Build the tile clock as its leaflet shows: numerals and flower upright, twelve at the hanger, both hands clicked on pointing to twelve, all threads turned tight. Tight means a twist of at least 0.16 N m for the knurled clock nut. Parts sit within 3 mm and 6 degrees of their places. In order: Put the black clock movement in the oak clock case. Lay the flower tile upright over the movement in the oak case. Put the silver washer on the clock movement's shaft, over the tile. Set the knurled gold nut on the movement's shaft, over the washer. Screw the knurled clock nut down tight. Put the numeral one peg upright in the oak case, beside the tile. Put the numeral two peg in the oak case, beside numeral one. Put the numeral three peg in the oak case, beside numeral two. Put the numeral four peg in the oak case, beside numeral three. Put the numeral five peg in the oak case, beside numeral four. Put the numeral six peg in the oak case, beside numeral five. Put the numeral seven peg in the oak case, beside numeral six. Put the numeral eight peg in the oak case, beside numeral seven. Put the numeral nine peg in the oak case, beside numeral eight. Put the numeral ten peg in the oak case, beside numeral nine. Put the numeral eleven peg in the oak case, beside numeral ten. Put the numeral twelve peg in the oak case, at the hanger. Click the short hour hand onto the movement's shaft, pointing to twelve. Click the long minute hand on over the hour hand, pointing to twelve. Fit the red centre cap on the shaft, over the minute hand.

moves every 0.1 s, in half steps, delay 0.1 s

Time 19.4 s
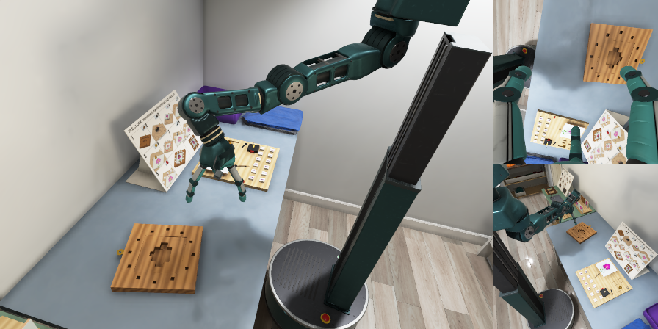C537 R492641408500600500409500540148t500416653i573542653m427542653e535575443

hold
R499500504502508500500t500506500i495497500m505497500
R497500510506522499500t500512500i490494500m510494500
R492500533516538496500t500511500i490494500m510494500
R488500562526550495500t500508500i491495500m509495500
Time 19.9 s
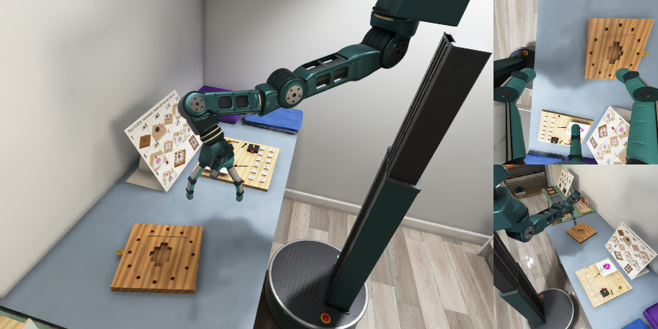C537 R491641411502600506416498555130t500427653i563537653m437537653e535579445

R487500560515554492500t500506500i491495500m509495500
R495502537490552487500t500505500i491495500m509495500
R497500521478538485500t500506500i491495500m509495500
R496500519480520484500t500507500i491495500m509495500
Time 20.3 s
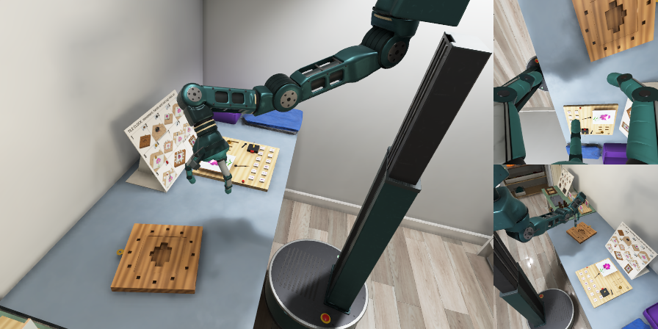C537 R490641420514599502441506581108t500434653i553530653m447530653e534586454

R494500519484510484500t500508500i490494500m510494500
R497500521486506486500t500508500i490494500m510494500
R497498525489508495500t500508500i490494500m510494500
R500500530494510503500t500508500i490494500m510494500
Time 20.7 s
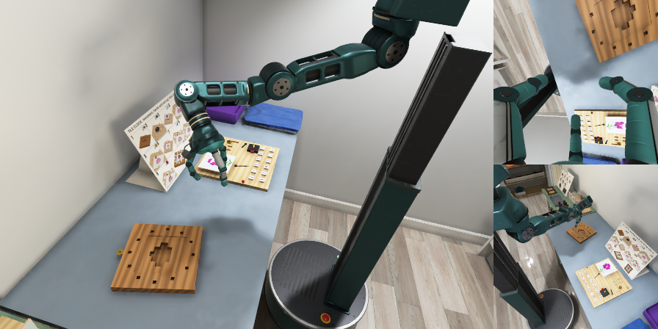C537 R489641425522597491448520583083t500445653i541524653m459524653e531582460

R502502534497510504500t500508500i489494500m511494500
R501500526498508502500t500510500i489494500m511494500
R501502512t500512500i489493500m511493500
Rt500512500i489493500m511493500
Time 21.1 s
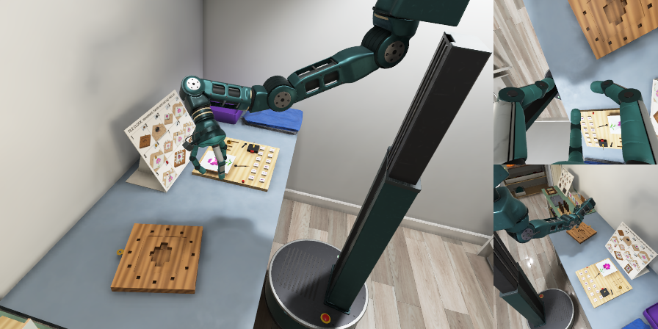C537 R489641430519597488453520586055t500457653i528516653m472516653e534591464

R498500498500500500500t500513499i495497499m506497499
Rt500513499i494497499m506497499
R500500502t500513500
R502500502t500502500i496497499m504498499
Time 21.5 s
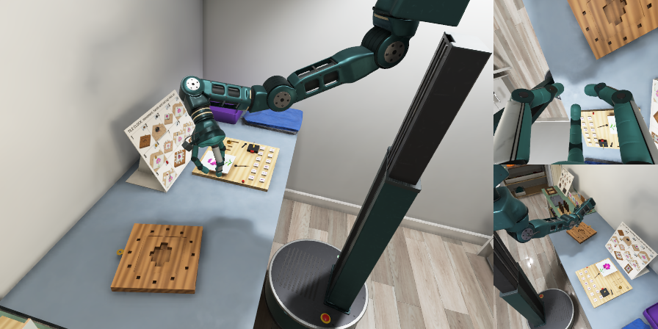C537 R489641430519597488453520586032t500474652i520512652m480511652e534591464

Rt500509496i485491493m515491493
Rt500504500i499500501m501500501
R499500504498504502500t500509498i493496497m507496497
R498500514495514509500t500497502i507504503m493504503
